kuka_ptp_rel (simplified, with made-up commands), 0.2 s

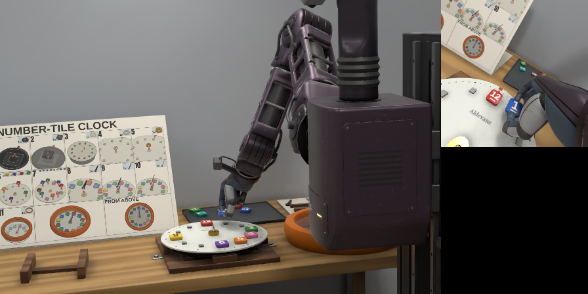R joints 16 129 -76 138 -164 46 -16, 213 -496 836, 25 2 -97, 10 -99 0, 12, tips 14 22 91, 14 55 92, 6 38 53, -8 36 47, -18 35 43. Torso joints 562. Base. Camera 391 1105 1276, -11 -98 -17, -99 12 -4

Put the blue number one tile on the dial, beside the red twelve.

PTP_REL {A1 3.34, A2 -1.84, A3 -2.73, A4 -0.47, A5 -0.51, A6 1.13, A7 -1.18}
GRIP(0.0)
